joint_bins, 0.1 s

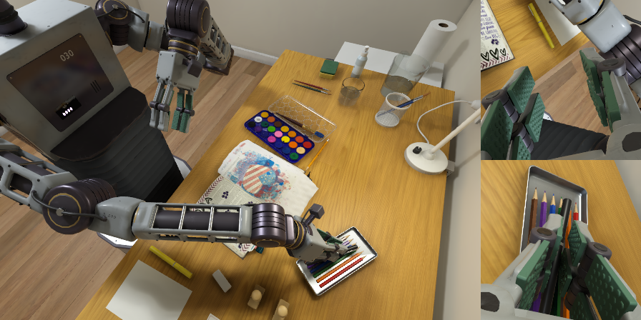R joints 71 0 -56 32 -130 41 -28, 909 1 53, 68 32 -66, 67 -65 37, 9. L joints 54 32 -31 123 -92 90 -116, 459 12 290, 10 -72 -69, -21 -69 69, 49. Torso joints 203. Camera 806 -238 690, -31 48 -82, 87 49 -5

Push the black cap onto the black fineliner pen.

128 127 128 126 129 127 127 0 128 128 128 128 128 128 128 111 128
